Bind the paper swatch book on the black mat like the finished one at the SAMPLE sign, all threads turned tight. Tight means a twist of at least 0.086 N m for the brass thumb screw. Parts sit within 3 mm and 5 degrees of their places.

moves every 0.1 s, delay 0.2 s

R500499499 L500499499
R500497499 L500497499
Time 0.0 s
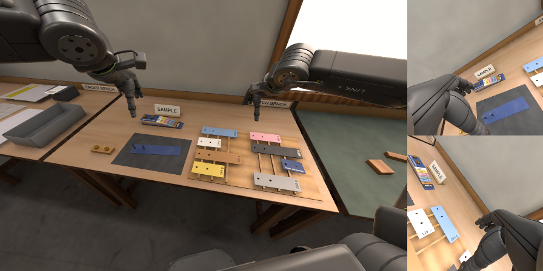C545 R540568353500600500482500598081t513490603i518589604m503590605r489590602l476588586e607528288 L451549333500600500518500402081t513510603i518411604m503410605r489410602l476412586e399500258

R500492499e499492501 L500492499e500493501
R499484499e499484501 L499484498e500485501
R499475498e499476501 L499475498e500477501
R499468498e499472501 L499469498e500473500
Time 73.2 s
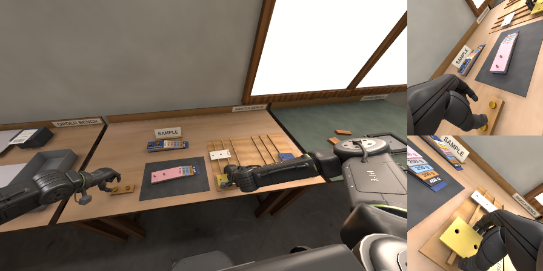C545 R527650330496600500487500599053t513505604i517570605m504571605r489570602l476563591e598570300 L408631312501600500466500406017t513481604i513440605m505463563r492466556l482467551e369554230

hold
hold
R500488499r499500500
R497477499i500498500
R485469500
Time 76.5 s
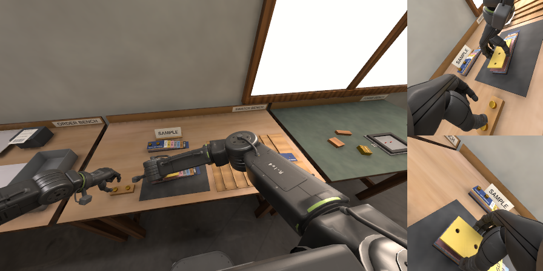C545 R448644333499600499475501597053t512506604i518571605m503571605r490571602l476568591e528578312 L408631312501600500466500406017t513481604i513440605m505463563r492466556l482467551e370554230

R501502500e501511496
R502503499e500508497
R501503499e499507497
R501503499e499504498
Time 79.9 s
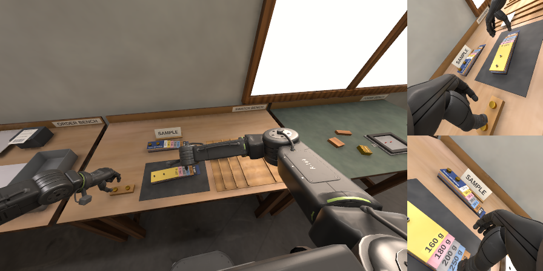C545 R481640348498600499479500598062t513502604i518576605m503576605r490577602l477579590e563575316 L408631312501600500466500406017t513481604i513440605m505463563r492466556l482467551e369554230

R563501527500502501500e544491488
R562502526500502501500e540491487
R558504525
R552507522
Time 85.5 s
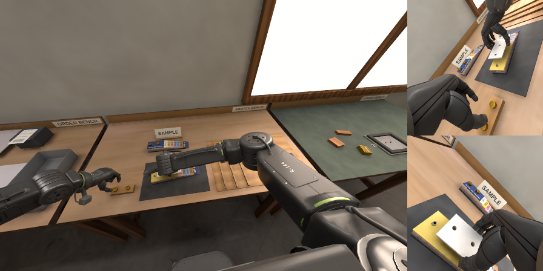C545 R454642335499600498474501597053t513506604i518571605m503571605r489570602l477568592e535579314 L408631312501600500466500406017t513481604i513440605m505463563r492466556l482467551e370554230

hold
hold
hold
hold
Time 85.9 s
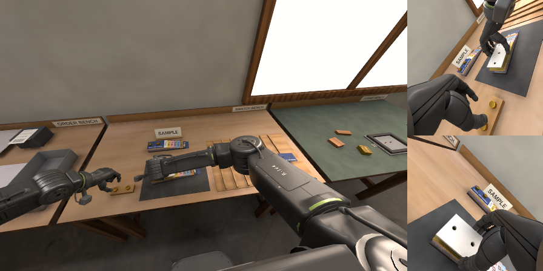C545 R450642333498600499474501597053t513506604i518571605m503571605r489570602l477568592e531580312 L408631312501600500466500406017t513481604i513440605m505463563r492466556l482467551e370554230

hold
hold
R502499499
Rt498504500
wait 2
R501501500500499501500
R501503501500498502500
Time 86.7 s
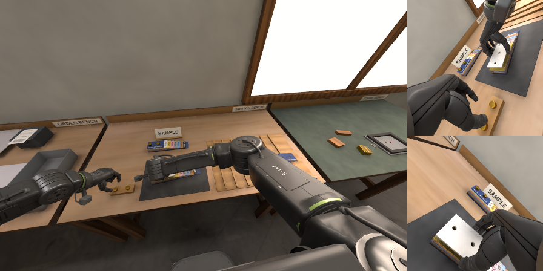C545 R450642333498600499474501597053t512506604i518571605m503571605r489570602l477568592e531581312 L408631312501600500466500406017t513481604i513440605m505463563r492466556l482467551e370554230

R502504501
R502503500t501504500
R501502499
R500502499500499500500
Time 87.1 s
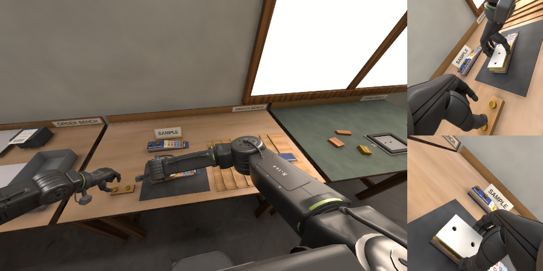C545 R450644334497600498473501596053t512506604i518571605m503571605r489570602l477568592e532581312 L408631312501600500466500406017t513481604i513440605m505463563r492466556l482467551e370554230

R500502499
R501503499
R502503499
R502503499
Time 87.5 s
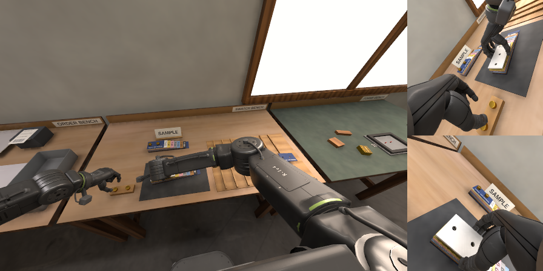C545 R450645334497600498472501596053t513506604i518571605m503571605r489570602l477568592e532582312 L408631312501600500466500406017t513481604i513440605m505463563r492466556l482467551e370554230

hold
hold
hold
R501500500
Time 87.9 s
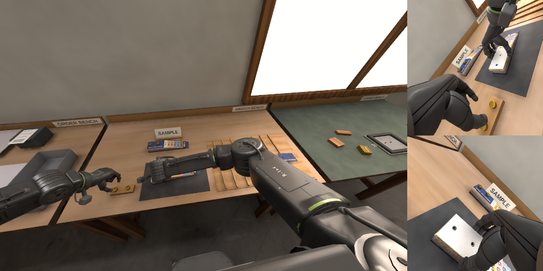C545 R450646334497600498472501596053t513506604i518571605m503571605r489570602l477568592e532582312 L408631312501600500466500406017t513481604i513440605m505463563r492466556l482467551e370554230

R501501500t500503500
Rt500501500i500499500m500499500r500499500
Rt500499500i500501500m500501500r500501500
Rt500499500i500502500m500502500r500502500l500502500
Rt500498500i500503500m500503500r500503500l500503500
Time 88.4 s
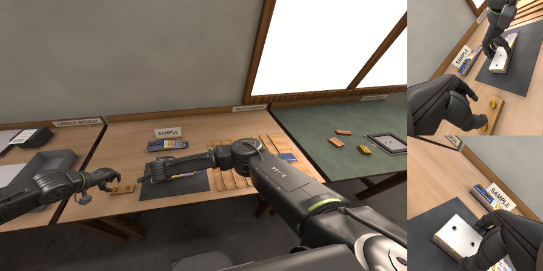C545 R450646334497600498472501596053t513506604i518571605m503571605r489570602l477568592e532583312 L408631312501600500466500406017t513481604i513440605m505463563r492466556l482467551e370554230

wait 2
Rm500501500r500502500l501504500
Rr500502500
hold
Rt499500500l500501500
Rl500502500
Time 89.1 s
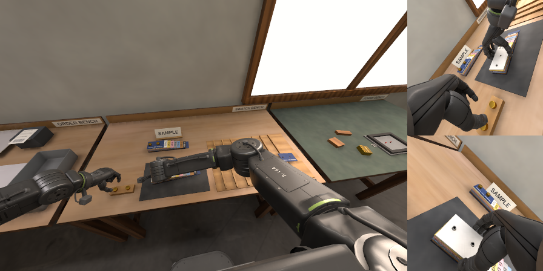C545 R450646334497600498472501596059t513503604i518574605m503574605r489575602l477575592e532583312 L408631312501600500466500406017t513481604i513440605m505463563r492466556l482467551e370554230

hold
R502494499t500499500i500503500m500502500r500502500l500503499
R504483499
R516478502500501501500i500502500r500502500e516487509
R535480505t500499500
R553488508500502502500
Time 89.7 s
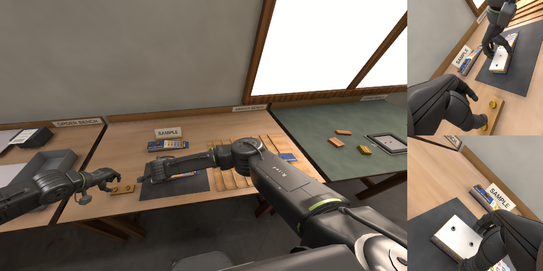C545 R450643334497600498472501596061t512503604i518577605m503576605r489576602l477577591e534581313 L408631312501600500466500406017t513481604i513440605m505463563r492466556l482467551e370554230

R564494510
R569498511499502502500e565493502
R570501511e565492497
R570501511499502501500e565489493
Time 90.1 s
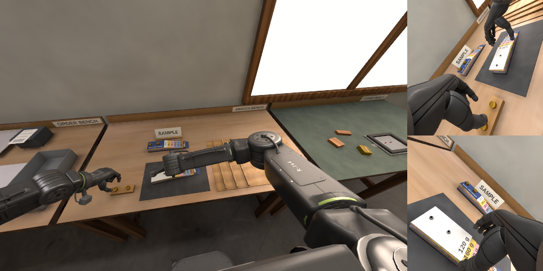C545 R467639337494600499474500596062t512502604i518577605m503576605r489577602l477578591e553578316 L408631312501600500466500406017t513481604i513440605m505463563r492466556l482467551e370554230

R569501511499502501500e564489488
R569501511499502502500e562489483
R570501511e560488479
R570501511500502502500e558487475
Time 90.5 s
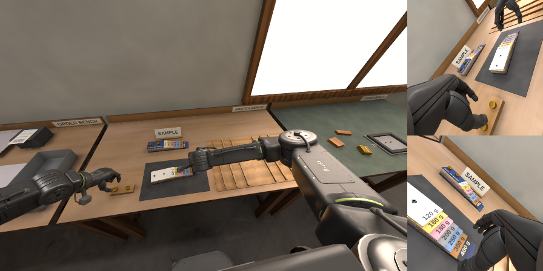C545 R487640341493600498475500597062t512502604i518577605m503576605r489577602l477578591e570575314 L408631312501600500466500406017t513481604i513440605m505463563r492466556l482467551e369554230

R570501511e554486472
R569500511500502502500e550484470
R569501511
R568501510499502502500
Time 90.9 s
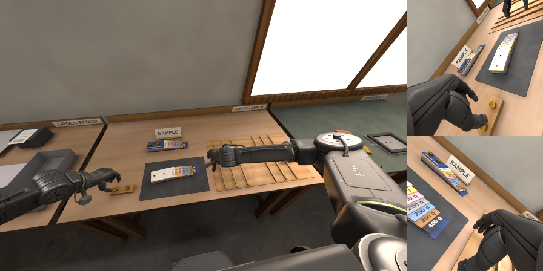C545 R514640345490599498477500597062t512502604i518577605m503576605r489577602l477578591e595570303 L408631312501600500466500406017t513481604i513440605m505463563r492466556l482467551e369554230

R568501511
R569500511499502502500
R569500511500502502500
R569500511500502502500
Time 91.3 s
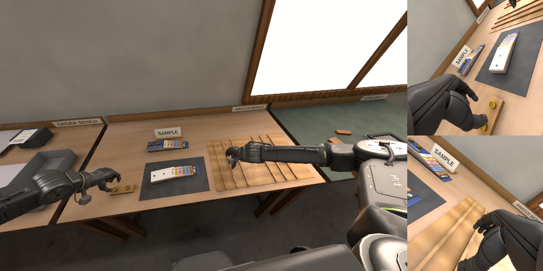C545 R537640349488599497479500598062t512502604i518577605m503576605r489577602l477578591e608565292 L408631312501600500466500406017t513481604i513440605m505463563r492466556l482467551e369554230

R569501511500502502500
R569501511e515485479
R568501511500502501500
R568500511500502501500
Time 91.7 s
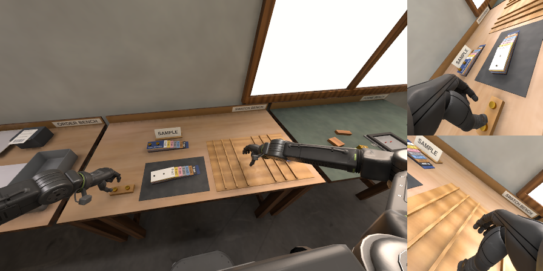C545 R557641353486599497481500598062t512502604i518577605m503576605r489577602l477578591e614562284 L408631312501600500466500406017t513481604i513440605m505463563r492466556l482467551e369554230

R568500511500502502500
R569500511500502502500
R568500511500502502500
R566502511
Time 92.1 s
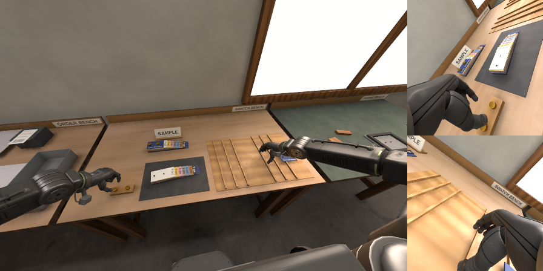C545 R583641358483598497483500599062t512502604i518577605m503576605r489577602l477578591e618558277 L408631312500600500466500406017t513481604i513440605m505463563r492466556l482467551e369554230

R560505510
R550507509
R538507506501500500500
R524505503
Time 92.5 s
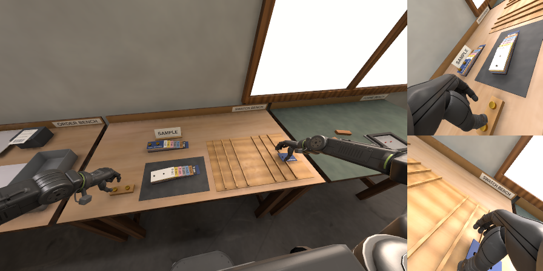C545 R605643362481598496485501599062t512502604i518577605m503576605r489577602l477578591e617561278 L408631312500600500466500406017t513481604i513440605m505463563r492466556l482467551e369554230

R512503501
hold
hold
hold
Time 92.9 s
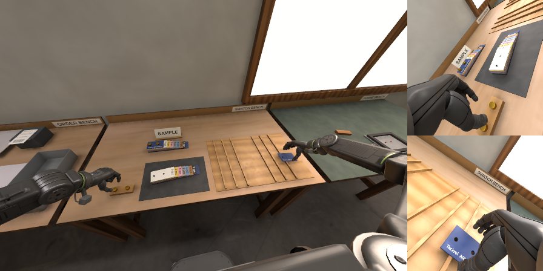C545 R613644363481598497485500599062t512502604i518577605m503576605r489577602l477578591e616564279 L408631312500600500466500406017t513481604i513440605m505463563r492466556l482467551e369554230

hold
hold
R499499499
R498499499
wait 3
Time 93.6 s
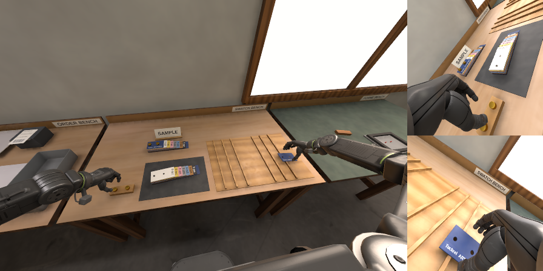C545 R613645363482598497485500599062t512502604i518577605m503576605r489577602l477578591e616564279 L408631312500600500466500406017t513481604i513440605m505463563r492466556l482467551e369554230

R499506499499500500500
R499513499
R499517499
R500516499
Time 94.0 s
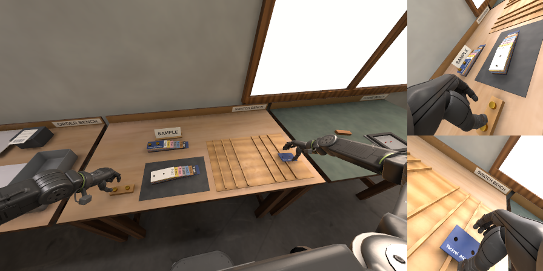C545 R613646363481598496485501599062t512502604i518577605m503576605r489577602l477578591e616565280 L408631312500600500466500406017t513481604i513440605m505463563r492466556l482467551e369554230

R500511499
hold
hold
Rt500503500i500498500m500497501r500497500l500497501
